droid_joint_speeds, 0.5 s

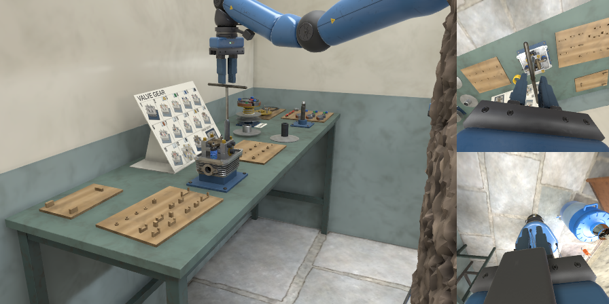R joints 53 -1 111 0 -110 1, 284 -488 96, 0 0 -100, -81 -58 0, 16. L joints -3 63 49 0 -112 -10, 727 185 335, 0 0 -100, 22 97 0, 26. Torso joints 724. Base. Camera -104 1084 484, 65 -70 -30, -74 -68 0

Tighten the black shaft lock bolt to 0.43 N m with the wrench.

[0.00, 0.00, 0.00, 0.00, 0.00, 0.00, 0.84, 0.00, -0.01, 0.01, 0.00, 0.00, 2.11, 0.73, 0.000, 0.000, 0.000, 0.000]
